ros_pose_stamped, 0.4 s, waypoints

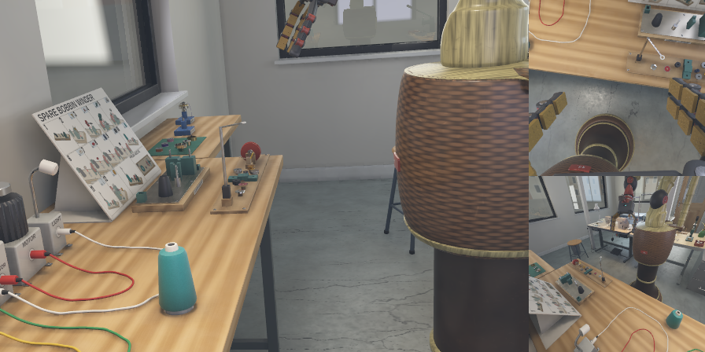R 411 -89 361, 46 6 -88, 14 -99 0, 132. Base. Camera 376 1223 471, 8 -96 -28, -100 -6 -7
pose: {position: {x: 0.4107, y: -0.0893, z: 0.3614}, orientation: {x: -0.968, y: -0.067, z: -0.241, w: 0.015}}
gripper: {position: 0.1319}
base: {forward: 0.0000, left: 0.0000, turn_left: 0.000}

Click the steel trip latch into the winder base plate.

pose: {position: {x: 0.4108, y: -0.0900, z: 0.3615}, orientation: {x: -0.968, y: -0.067, z: -0.241, w: 0.016}}
base: {forward: 0.0629, left: -0.1067, turn_left: -0.079}
